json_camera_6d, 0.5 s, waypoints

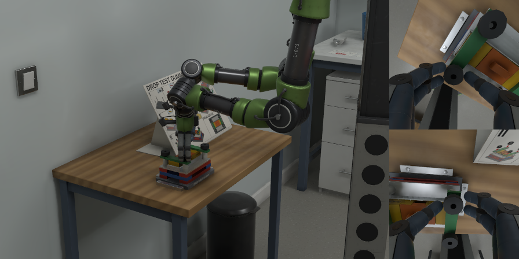R -32 34 2091, 2 92 38, 38 -36 85, 31, tips 0 -26 145, 12 23 146, -12 21 146. L -29 83 1955, 1 96 29, 8 -29 95, 28, tips 0 24 144, 12 -20 146, -12 -23 146. Base. Camera 848, 0 -94 -34
{"right": {"position": [-0.032, 0.034, 2.091], "rotation": [-0.925, -0.132, 0.357, 0.380, -0.361, 0.851], "gripper": 0.031, "thumb": [0.000, -0.026, 0.145], "index": [0.012, 0.023, 0.146], "middle": [-0.012, 0.021, 0.146]}, "left": {"position": [-0.029, 0.083, 1.955], "rotation": [-0.997, -0.016, 0.076, 0.077, -0.290, 0.954], "gripper": 0.028, "thumb": [0.000, 0.024, 0.144], "index": [0.012, -0.020, 0.146], "middle": [-0.012, -0.023, 0.146]}, "base": [0.000, 0.000, 0.000]}

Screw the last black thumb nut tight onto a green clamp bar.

{"right": {"position": [-0.032, 0.034, 2.090], "rotation": [-0.973, 0.085, -0.215, -0.231, -0.364, 0.902], "gripper": 0.020, "thumb": [0.000, -0.018, 0.144], "index": [0.012, 0.016, 0.146], "middle": [-0.012, 0.015, 0.145]}, "left": {"position": [-0.029, 0.082, 1.956], "rotation": [-0.854, 0.180, -0.489, -0.520, -0.255, 0.815], "gripper": 0.019, "thumb": [0.000, 0.016, 0.144], "index": [0.012, -0.016, 0.145], "middle": [-0.012, -0.016, 0.145]}, "base": [0.000, 0.000, 0.000]}
